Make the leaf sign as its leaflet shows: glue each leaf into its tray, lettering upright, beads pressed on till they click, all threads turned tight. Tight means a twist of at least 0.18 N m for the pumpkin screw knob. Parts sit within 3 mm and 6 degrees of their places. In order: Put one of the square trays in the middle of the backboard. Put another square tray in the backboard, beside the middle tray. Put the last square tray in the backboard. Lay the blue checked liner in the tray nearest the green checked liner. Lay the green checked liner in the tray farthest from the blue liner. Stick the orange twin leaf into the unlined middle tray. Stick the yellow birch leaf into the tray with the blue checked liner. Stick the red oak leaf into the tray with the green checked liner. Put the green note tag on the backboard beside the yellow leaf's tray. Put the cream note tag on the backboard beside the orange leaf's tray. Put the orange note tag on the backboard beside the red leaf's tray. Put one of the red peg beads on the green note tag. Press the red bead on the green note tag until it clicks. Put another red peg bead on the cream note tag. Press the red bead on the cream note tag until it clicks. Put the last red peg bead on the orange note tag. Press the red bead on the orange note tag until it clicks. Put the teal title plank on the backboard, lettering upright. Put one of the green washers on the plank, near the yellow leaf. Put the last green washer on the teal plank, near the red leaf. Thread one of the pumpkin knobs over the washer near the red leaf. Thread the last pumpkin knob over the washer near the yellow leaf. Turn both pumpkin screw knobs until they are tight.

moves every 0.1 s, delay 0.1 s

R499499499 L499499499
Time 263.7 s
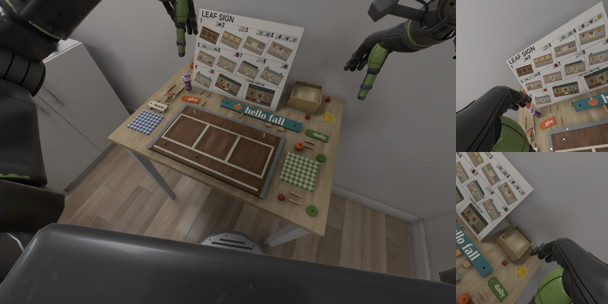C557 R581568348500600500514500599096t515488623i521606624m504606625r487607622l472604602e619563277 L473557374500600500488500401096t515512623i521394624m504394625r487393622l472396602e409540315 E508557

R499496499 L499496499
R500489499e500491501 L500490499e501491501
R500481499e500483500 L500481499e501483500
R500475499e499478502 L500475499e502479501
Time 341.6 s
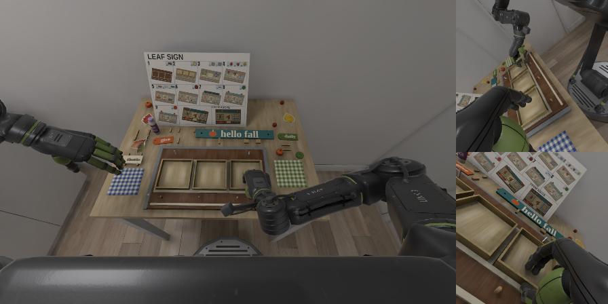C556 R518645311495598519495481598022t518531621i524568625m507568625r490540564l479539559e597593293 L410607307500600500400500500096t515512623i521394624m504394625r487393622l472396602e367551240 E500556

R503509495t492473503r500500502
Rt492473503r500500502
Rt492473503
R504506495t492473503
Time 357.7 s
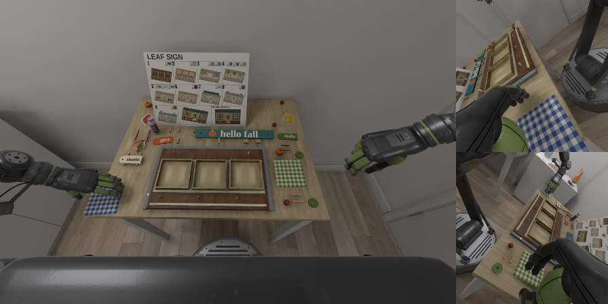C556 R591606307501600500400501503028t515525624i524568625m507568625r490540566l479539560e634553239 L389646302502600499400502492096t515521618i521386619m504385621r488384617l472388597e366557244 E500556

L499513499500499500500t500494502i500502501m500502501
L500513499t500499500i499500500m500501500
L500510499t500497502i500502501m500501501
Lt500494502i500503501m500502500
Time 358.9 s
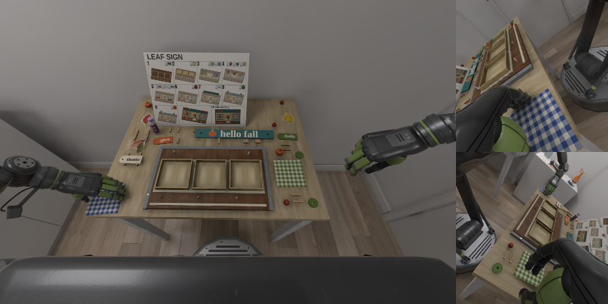C556 R591606307501600500400501503028t515525624i524568625m507568625r490540566l479539560e634553239 L389651302502600499400502491096t515513623i521393623m504389624r488392621l472398603e367560245 E500556

L496501500500503501500t500492502i500503501r500505500l500501500
L493501500500505501500t500494502i500504502m500504501
L491501500500505501500t500494502i500506502m500506502r500506500l499501501
L492501500500505501500t499497501i500505502
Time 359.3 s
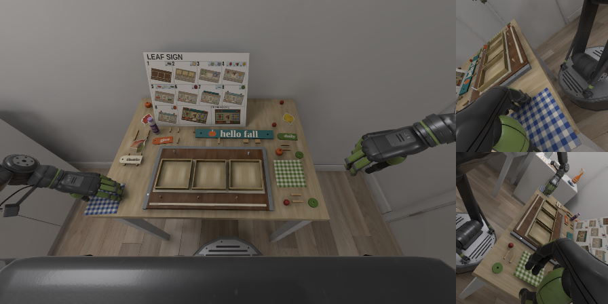C556 R591606307501600500400501503028t515525624i524568625m507568625r490540566l479539560e634553239 L387651302502600499400502496096t515508624i521394624m504390624r488398621l473402605e367560246 E500556

L495501500t500499500i500503501m500505501
hold
Lt500504499i500499500m500502501r500498500l500498499
L499502499t500501500i500501500m500504501r500502500l501501500
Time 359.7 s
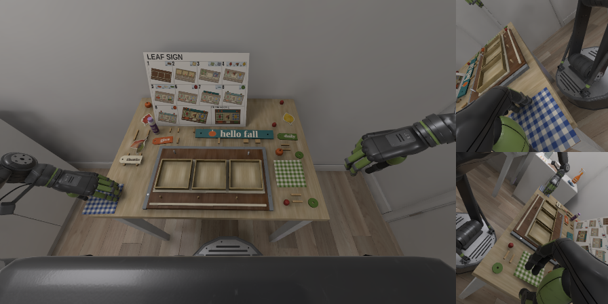C556 R591606307501600500400501503028t515525624i524568625m507568625r490540566l479539560e634553239 L386651303502600499400502499096t515508624i521397625m504393625r488399621l472400605e367561247 E500556

L499502499t500503499i500498499m500501500r500494500l500495497
L496502499t500503499i500497499r500495500
L493502499t500504499r500495500l500496498
L493500500m501503501r500498500
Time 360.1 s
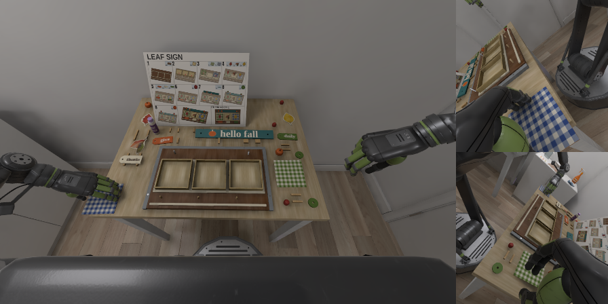C556 R591606307501600500400501503028t515525624i524568625m507568625r490540566l479539560e634553239 L384651302502600499400502499096t515512623i521393624m503390624r488394622l472395602e367561247 E500556

L495497500
L497490499m501504501
L499484499i500501500m500503501
L500481500m499500500
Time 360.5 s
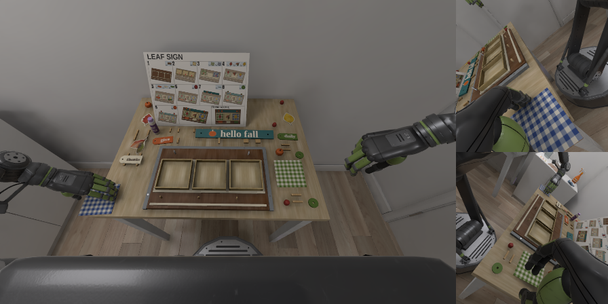C556 R591606307501600500400501503028t515525624i524568625m507568625r490540566l479539560e635553239 L383647302501600499400501499096t515513623i521394624m504394625r488393621l472396602e367559245 E500556

L500482500m500499500
L501489499m500499500
L500496499i500500501
hold
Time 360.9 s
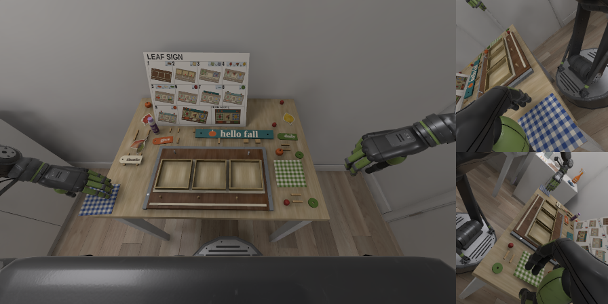C556 R591606307501600500400501503028t515525624i524568625m507568625r490540566l479539560e634553239 L383643302501600499400501499096t515513623i521394624m504394625r488393621l472396602e366557244 E500556

hold
hold
Lr500502500
Li502498499m501500500r499520501l500508504
Lr500552487l503536506
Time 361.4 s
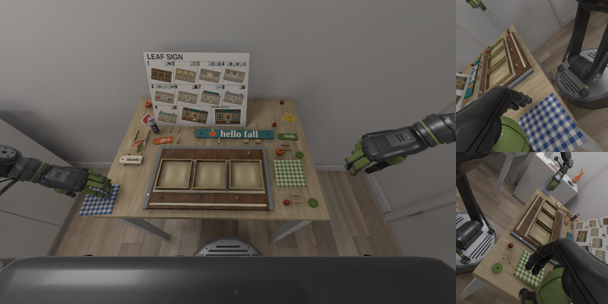C556 R591606307501600500400501503028t515525624i524568625m507568625r490540566l479539560e634553239 L383643302501600499400501499096t515513623i521396625m504394625r488395622l472396602e366557244 E500556

Lt500499500i503498499m502500500r502561457l507560486
Lr502540448l506553457
Li501496499r502513465l505524457
Ll500503473
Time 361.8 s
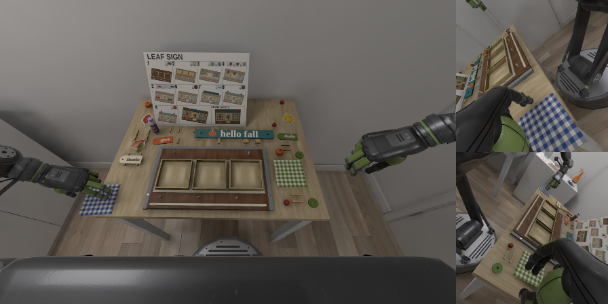C556 R591606307501600500400501503028t515525624i524568625m507568625r490540566l479539560e635553239 L383643302501600499400501499096t515512623i524398626m506394625r489460575l480462576e366557244 E500556

Ll500499493
Lr500499496l501499496
hold
Lr500500498
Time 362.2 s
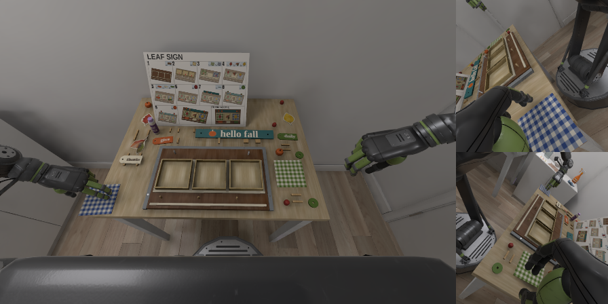C556 R591606307501600500400501503028t515525624i524568625m507568625r490540566l479539560e634553239 L383643302501600499400501499096t515512623i524395625m506394625r490460568l479461561e366557244 E500556

Lr500500499
hold
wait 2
L496500499501497495500t500486502i500509501m500508500
L492501499502493490500t500483502i500512501m500512500
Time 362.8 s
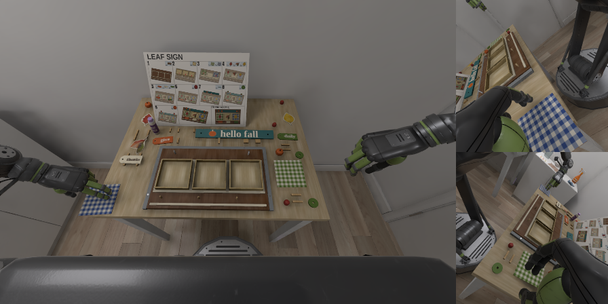C556 R591606307501600500400501503028t515525624i524568625m507568625r490540566l479539560e634553239 L382643302504600500400504497096t515508624i524398625m506396625r490460566l479461560e366557244 E500556

L489502499503491488500t500485501i500512500m500512500
L488503498504490487500t500489500i500510500m500512500
L488503498504490487500t500488500i500511500m500512500
L489503499503490487500t500487500i500511500m500512500
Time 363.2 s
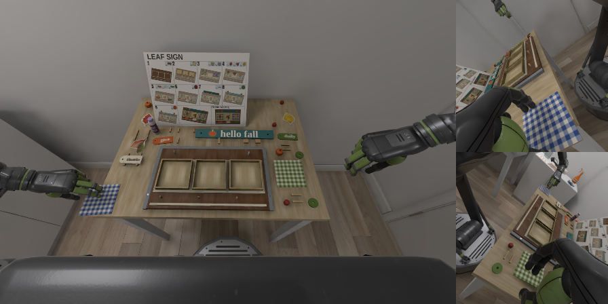C556 R591606307501600500400501503028t515525624i524568625m507568625r490540566l479539560e635553239 L378644302523597507404523484061t515490625i524414626m506413625r490460566l479461560e367559244 E500556

L491502500502492490500t500489500i500511500m500512500
L493501500502494492500t500498500i500510500m500511500e502512500
L495501499502495493500t500498500i500506500m500505500e502516496
L493502498502494493500t500500499i500501500m500501500e503519494
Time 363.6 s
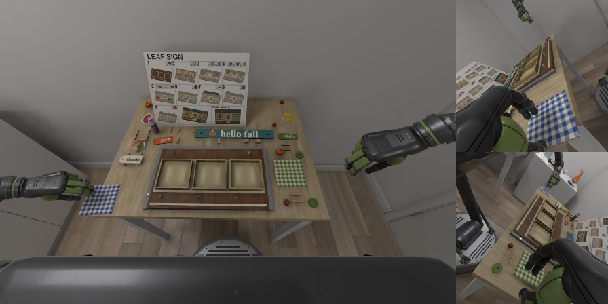C556 R591606307501600500400501503028t515525624i524568625m507568625r490540566l479539560e635553239 L375645302535593513411537475040t515481625i524427626m506426625r490460566l479461560e367565245 E500556

L491502498502492491500t500493499i500503499m500502499r500500499l500500499e504526495
L489503498503491488500t500501500i500501500m500501500r500499500l500501500e508531496
L488504497504490487500t500497500i500503500m500502500r500500499e510533500
L488504498503490488500t500501500i500499500r500500501l500500501e511532505
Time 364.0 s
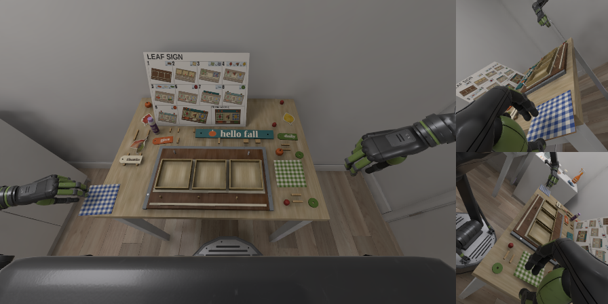C556 R591606307501600500400501503028t515525624i524568625m507568625r490540566l479539560e635553239 L371646302548585523423553465036t515479624i524429626m506427625r490460566l479461559e371578243 E500556

L492509499502493491500e514531511
L496512500502496494500e515528515
L499507500501498497500
Lr500500499
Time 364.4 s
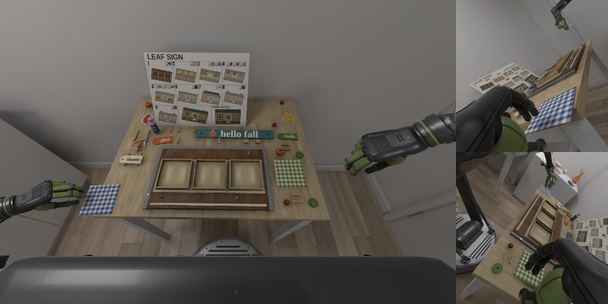C556 R591606307501600500400501503028t515525624i524568625m507568625r490540566l479539560e635553239 L369650301554579529432562461036t515479624i524428625m506428625r490460567l479461560e376589248 E500556

hold
hold
L506503500499500501500
L513506501e498500485
L515504501e499500482
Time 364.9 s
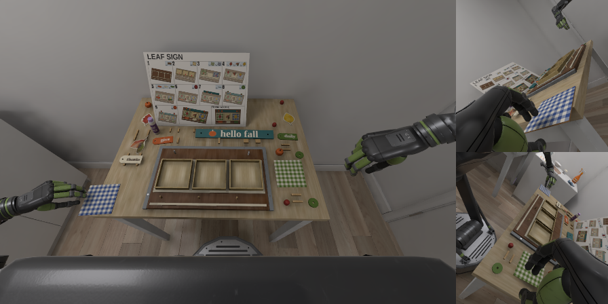C556 R591606307501600500400501503028t515525624i524568625m507568625r490540566l479539560e635553239 L370651302554579528431561461036t515479624i524428625m506428625r490460566l479461560e375589245 E500556

L515501500e499499483
L514499500e499497485
L513498501e499497487
L508498501
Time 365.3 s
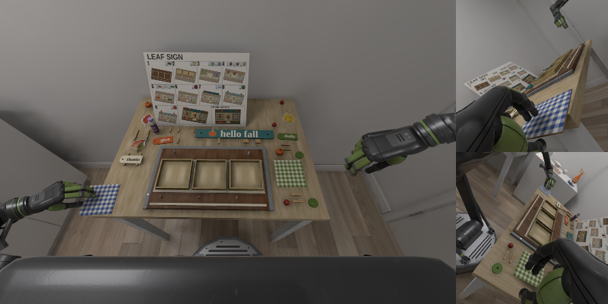C556 R591606307501600500400501503028t515525624i524568625m507568625r490540566l479539560e635553239 L377652302554579528431561461036t515479624i524427625m506428625r490460566l479461560e375588239 E500556

hold
hold
hold
Lt500496500i500504500m500505500
hold
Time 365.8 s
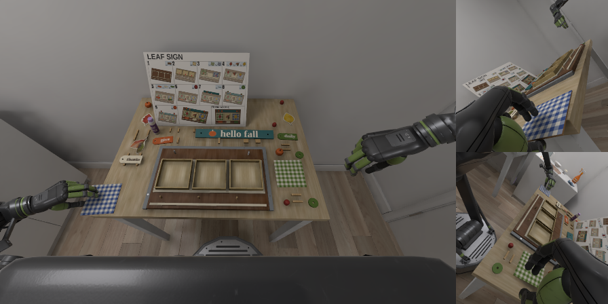C556 R591606307501600500400501503028t515525624i524568625m507568625r490540566l479539560e635553239 L378652302554579529431561461036t515479624i524428625m506428625r490460566l479461560e375588238 E500556

Lt500496500i500504500m500505500
Lt500496500i500504500m500505500
Li500504500m500505500
Lt500497500i500505500m500505500
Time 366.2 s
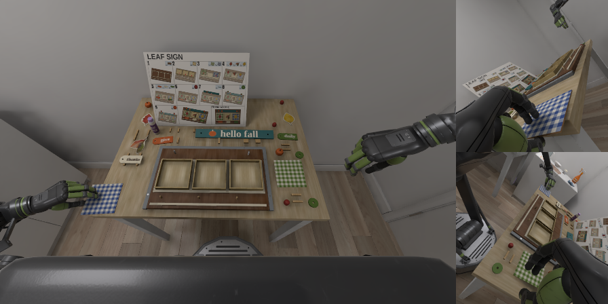C556 R591606307501600500400501503028t515525624i524568625m507568625r490540566l479539560e635553239 L378652302554579529431561461024t515473624i524433625m506435625r490460566l479461560e375588238 E500556

Lt500496500i500505500m500505500
Lt500496500i500505500m500505500
Lt500501500i500505500m500500499
Li500505500m500500499
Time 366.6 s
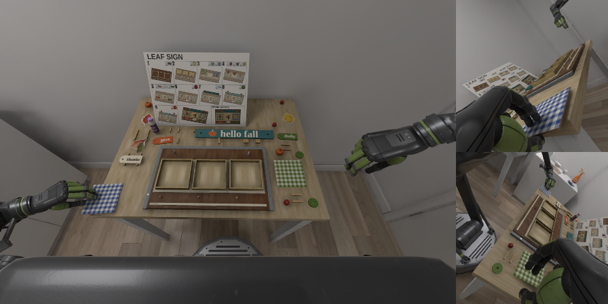C556 R591606307501600500400501503028t515525624i524568625m507568625r490540566l479539560e635553239 L378652302554579529431561461018t515472625i524440625m506439626r490460566l479461560e375588238 E500556

Li500505500
Lt500496500i500501500m500501500
Lt500490498i499502499m500503499r500500499l500500498
Lt501486497i499504498m500505498r500500497
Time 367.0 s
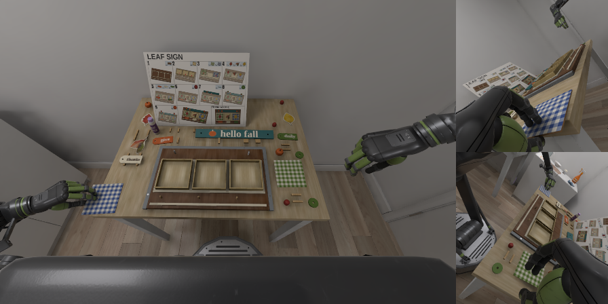C556 R591606307501600500400501503028t515525624i524568625m507568625r490540566l479539560e635553239 L378652302554579529431561461017t515472625i524442626m506439625r490460566l479461560e375588238 E500556

L501494500t501487496i499506497m500506497l501500497
L503485501m500506498r500500497e496491489
L506478502t501490497r500500497l501499497e495488484
L508475503r500500497e496488483
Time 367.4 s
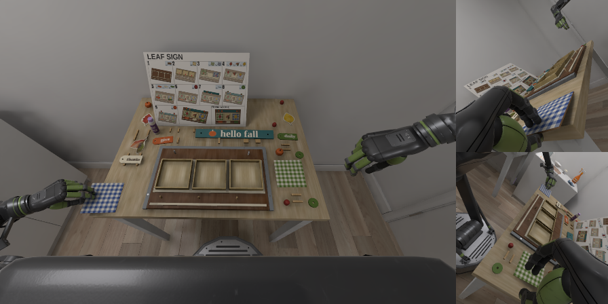C556 R591605307501600500400501503028t515525624i524568625m507568625r490540566l479539560e635553239 L379647303554579529431561461008t516466623i523444624m507442624r490460562l479461557e373584234 E500556

L510474505i499504499m499504498r500500497l500500498e498491484
L513475506i499504499r500500497l500500498e500496485
L514476507t500496499m500503499l500500498e502501486
L514476508r500499498l500499498e505506487
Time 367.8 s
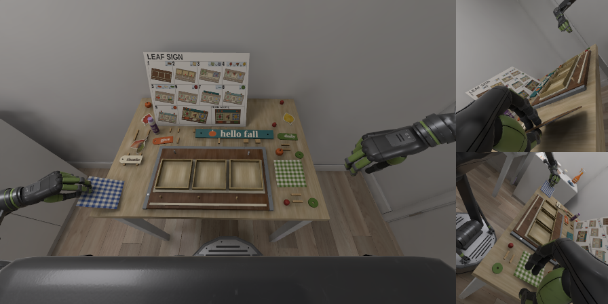C556 R591606307501600500400501503028t515525624i524568625m507568625r490540566l479539560e635553239 L384637305554579529431561461002t516462622i523447624m506445623r490460559l479460553e373582227 E500556

L511473506i500503499l500499498e505507489
L507468504t500496499e505506489
L508468502i500503499m500502499r499499499l500499499e504504490
L515470501501501500500e502500490
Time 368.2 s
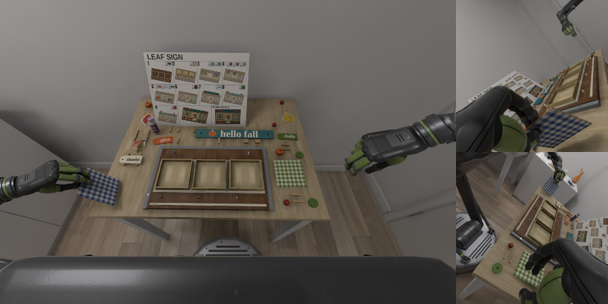C556 R591606307501600500400501503028t515525624i524568625m507568625r490540566l479539560e635553239 L388624308553579529431561461000t516462622i523448624m506445623r491459557l478459551e375585222 E500556

L528479503503502500500i499503499m499503499r499499499e503501490
L542490505504502499500r500498499e505506492
L550497506505503499500t500496499e506509494
L553500506505503499500e506511497
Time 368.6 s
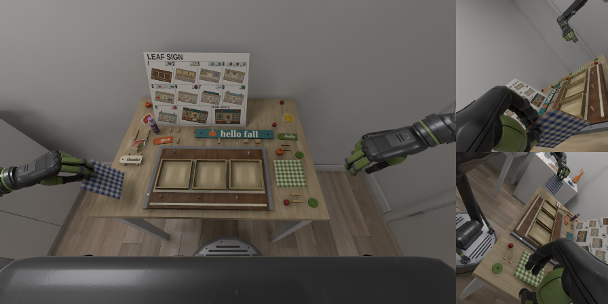C556 R591606307501600500400501503028t515525624i524568625m507568625r490540566l479539560e634553239 L402617310554578531430562465000t516462622i523448624m506446623r490457556l478458551e377587219 E500556

L553500506505503499500t499495499i500504499e506511500
L553500506505503499500e505511503
L553500507505503499500i499504499e504511507
L553500506505503499500t500494498m500503499e504512510
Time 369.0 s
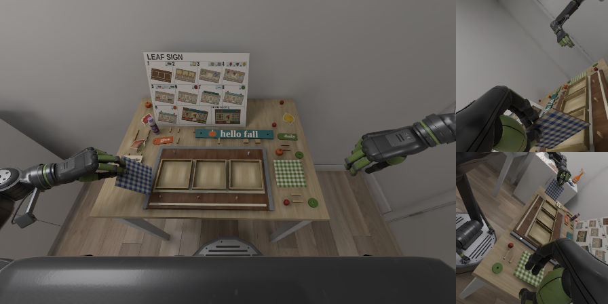C556 R591606307501600500400501503028t515525624i524568625m507568625r490540566l479539560e634553239 L426617313556576533429565473000t515462623i524448624m505446623r490457556l478458551e378591220 E500556

L553500506505503499500e505512513
L553500506506503499500e506514517
L552500507506503499500e507516520
L553501507505503499500e508518524
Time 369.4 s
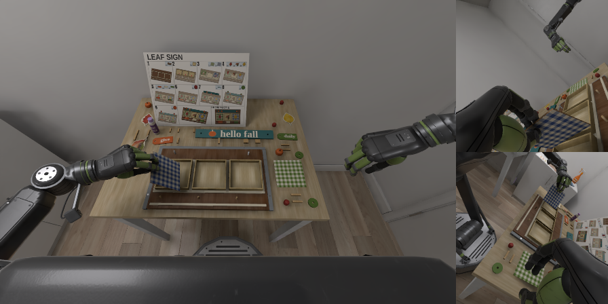C556 R591606307501600500400501503028t515525624i524568625m507568625r490540566l479539560e634553239 L449617316559572536428567482000t515462623i523448624m506446623r490457556l478458551e380597228 E500556

L552500506505503499500e511518526
L552500506505503499500
L552500506505503499500i499504499
L552501506505503499500
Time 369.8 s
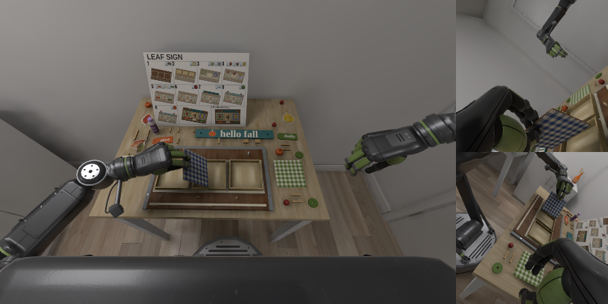C556 R591606307501600500400501503028t515525624i524568625m507568625r490540566l479539560e634553239 L473618319561569538428569490000t515462623i523448624m506446623r490457556l478458551e386606240 E500556

L552501506505503500500
L553501507505504500500
L552501506505504500500
L550501506505503499500
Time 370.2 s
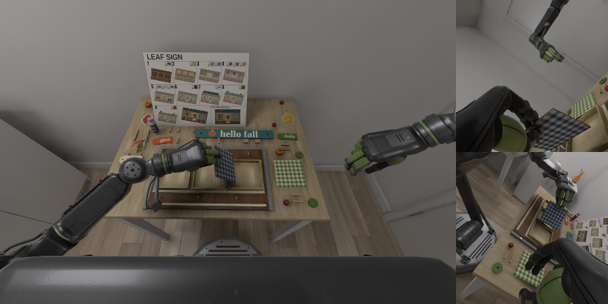C556 R591606307501600500400501503028t515525624i524568625m507568625r490540566l479539560e634553239 L496618322564566540429570499000t515462623i523449625m506446623r490457556l478458551e398615253 E500556

R499499499 L540504504504502499500
L524510502502501500500
L510511501
L502505500
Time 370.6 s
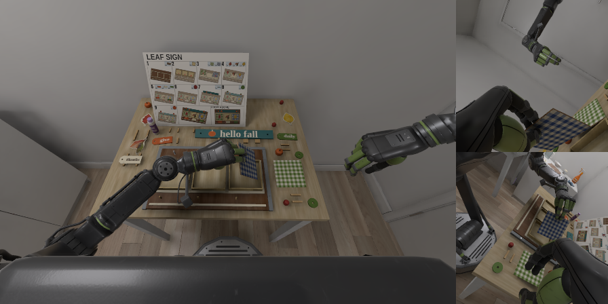C556 R591606307501600500400501503028t515525624i524568625m507568625r490540566l479539560e634553239 L511621324565564541429570504000t515462623i523449625m506446623r490457556l478458551e408619258 E500556

L500501499
hold
hold
hold
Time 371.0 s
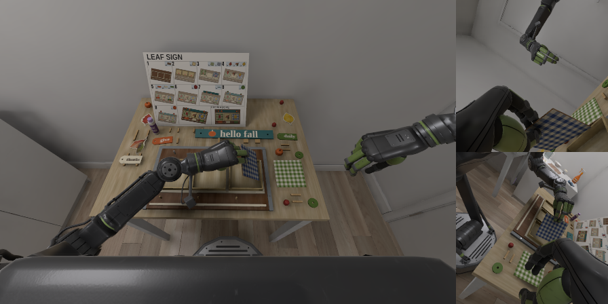C556 R591606307501600500400501503028t515525624i524568625m507568625r490540566l479539560e634553239 L512621324565564541429570504000t515462623i523449625m506446623r490457556l478458551e408620258 E500556

hold
L498499499
hold
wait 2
L498504500496503497500t500496499m500503499
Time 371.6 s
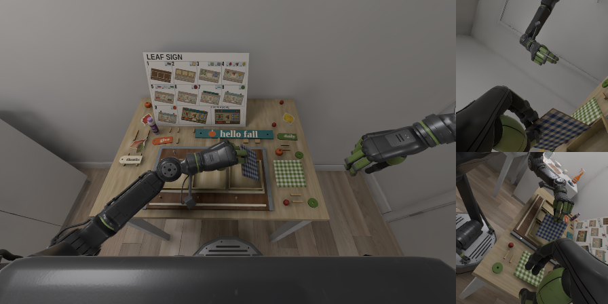C556 R591606307501600500400501503028t515525624i524568625m507568625r490540566l479539560e634553239 L511621324565564541429570504000t515462623i523449625m506446623r490457556l478458551e408619258 E500556

L497509501492506493500t499498500i500503499m500502500
L497510502490508491500
L497510502490508490500
L498508501494505493500r500500501
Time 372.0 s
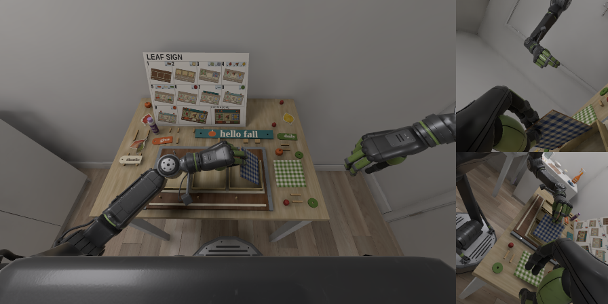C556 R591606307501600500400501503028t515525624i524568625m507568625r490540566l479539560e634553239 L511625324575560527437578501000t514463624i523449624m506446624r490457556l478458551e413622257 E500556

L499507499497502497500i500501500l500500501
L499504498498500499500t500497500
L498503497498498500500r500501501l501501501
L498504497498497501500t501497499i500503499
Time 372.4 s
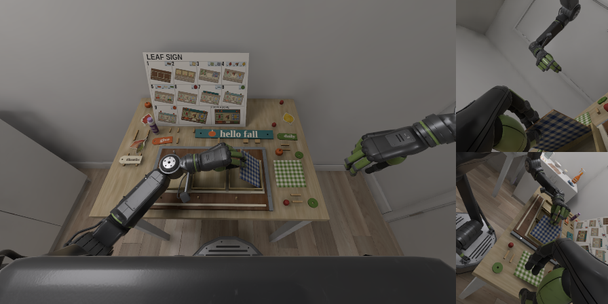C556 R591606307501600500400501503028t515525624i524568625m507568625r490540566l479539560e634553239 L511628324579558522441581499001t514463624i523449625m506447624r490457557l478458552e414623256 E500556

L499506498498497501500
L500506500r500500501l500500501
L501506500
L499506500e500500500
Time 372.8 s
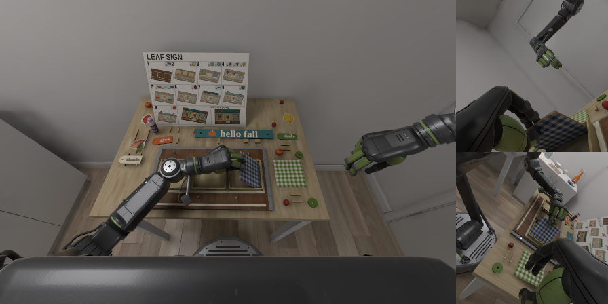C556 R591606307501600500400501503028t515525624i524568625m507568625r490540566l479539560e634553239 L511631323577559523440580495000t514464624i524450625m506447624r490458558l478459553e415624254 E500556

L496506500t501496499m500502500
L493507500500500500500
L493509500
L493510500
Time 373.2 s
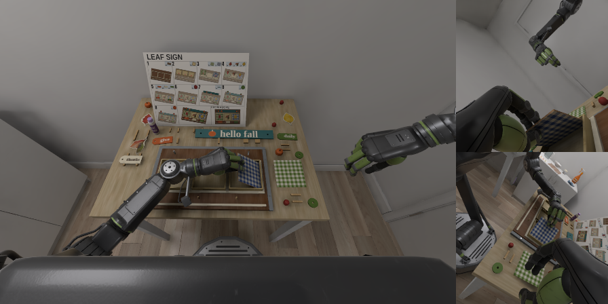C556 R591606307501600500400501503028t515525624i524568625m507568625r490540566l479539560e634553239 L509634324577559523440580495000t515464624i524449625m506448624r490458558l478459553e414624253 E500556

L493510499
L494510500
L494509500
L496505500
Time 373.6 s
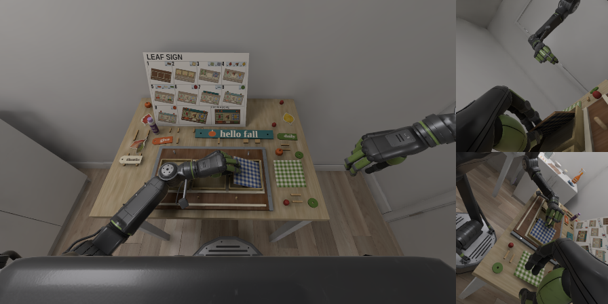C556 R591606307501600500400501503028t515525624i524568625m507568625r490540566l479539560e634553239 L506639324577559523441580495000t515464624i524449625m506448624r490458558l478459553e415624251 E500556

hold
hold
L499498499t500496499m501500500
L499497499t500499500i500501500m501500500
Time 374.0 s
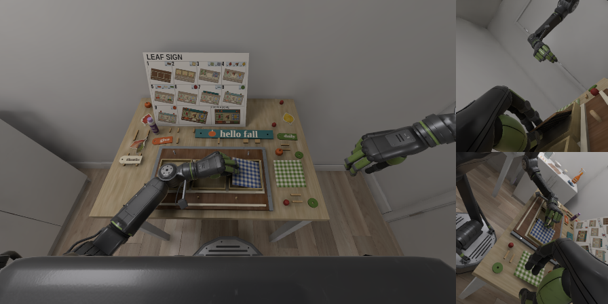C556 R591606307501600500400501503028t515525624i524568625m507568625r490540566l479539560e634553239 L506639324577559523441580495001t515464624i524449625m506448624r490458558l478459553e415624251 E500556

L497497499t500501500i500499500m500499500
L495496499t500503500i500497500m499497500
L492496499t500505500i501494500m499494500
L489495500t500505500i500490500m500492501r500500502l500500502
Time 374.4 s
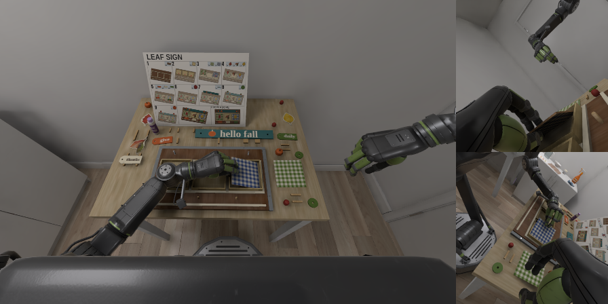C556 R591606307501600500400501503028t515525624i524568625m507568625r490540566l479539560e634553239 L504638323577559523440580495008t515468624i524446625m506445624r490458558l478459553e414624251 E500556

L489493500m500493501
L492490500r500503504l501502503
L495482499r500502504l501501504
L498475499t500498500m501499500r500502503l501501503
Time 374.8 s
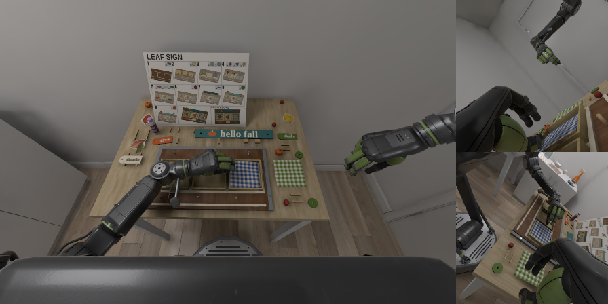C556 R591606307501600500400501503028t515525624i524568625m507568625r490540566l479539560e634553239 L501634324577559523440580495018t515471624i524438625m506438625r490460563l479461557e410622251 E500556

L499474499r500500502l500500502e488492507
L499478499t500498500r500500502l500500502e489493507
L499487499
hold
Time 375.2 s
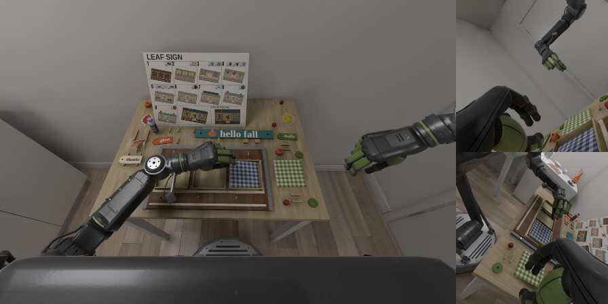C556 R591606307501600500400501503028t515525624i524568625m507568625r490540566l479539560e634553239 L501625324577559523440580495016t515469624i524438625m507438625r490460566l479461560e406620253 E500556

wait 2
Lt504498500i500495501m500499500
Lt527487497i502476502m500488504r500501505l500501501
Lt545469485i503444492m500457504r498491534l499500516
Lt544454469i502435478m499429490r493450554l492479540
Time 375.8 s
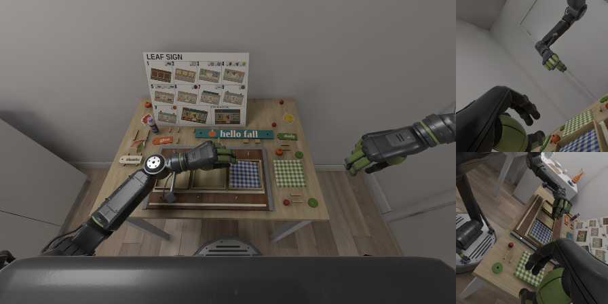C556 R591606307501600500400501503028t515525624i524568625m507568625r490540566l479539560e634553239 L501625324577559523440580495022t533462624i526421627m507429628r490461570l479461561e406620253 E500556

Lt519447458i500451473m498434479r493405530l483435535
Lt494456464i499474479m498455473r495407494l480421507
Lt489475480i500489490l489443484
Lt494492494i499500501m499493493l499483489
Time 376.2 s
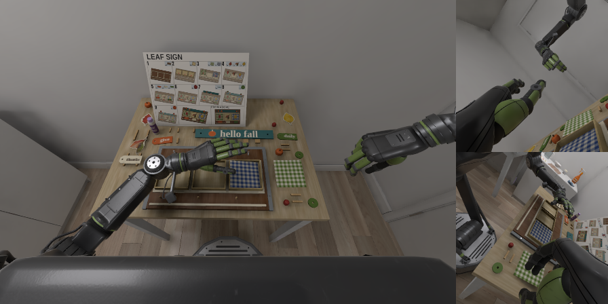C556 R591606307501600500400501503028t515525624i524568625m507568625r490540566l479539560e634553239 L501625324577559523440580495032t562402578i526359599m505351607r483363606l460390597e406620253 E500556

Lt500508506i494520518m499521515r500502502l501496496
Lt494522513i490552529m499569521r502550521l501515510
Lt483535511i492579522m501599488r505592502l510557510
Lt471542500i497566508m502578457r507589461l516576482
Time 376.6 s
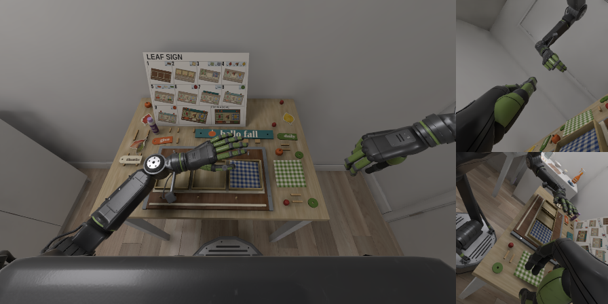C556 R591606307501600500400501503028t515525624i524568625m507568625r490540566l479539560e634553239 L501625324577559523440580495000t550419588i516410628m503422621r485413620l464406602e406620253 E500556

Lt473535493i500537498m503535457r505547447l513556460
Lt481522496i501512498m501507480l509519463
Lt492509497i500504499m500502493
Lt496504498i500505499m500500495r500500497l501500495
